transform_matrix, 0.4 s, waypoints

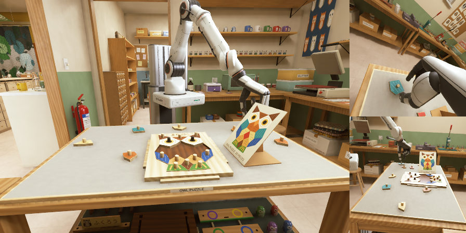R 611 142 903, 1 -1 -100, 77 64 0, 27, tips 21 33 177, 21 100 179, 9 62 105, -14 57 94, -30 55 85. Base. Camera 1107 -564 1119, -85 45 -27, 48 88 -1
matrix: -0.635 0.772 0.011 0.611 0.772 0.635 -0.008 0.142 -0.013 0.003 -1.000 0.903; gripper: 0.027; thumb: 0.021 0.033 0.177; index: 0.021 0.100 0.179; middle: 0.009 0.062 0.105; ring: -0.014 0.057 0.094; little: -0.030 0.055 0.085
base: 0.000 0.000 0.000

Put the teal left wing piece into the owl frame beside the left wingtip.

matrix: -0.647 0.762 0.006 0.611 0.762 0.647 -0.001 0.153 -0.004 0.004 -1.000 0.898; gripper: 0.026; index: 0.021 0.100 0.178; middle: 0.009 0.062 0.106; ring: -0.014 0.057 0.093; little: -0.030 0.056 0.084
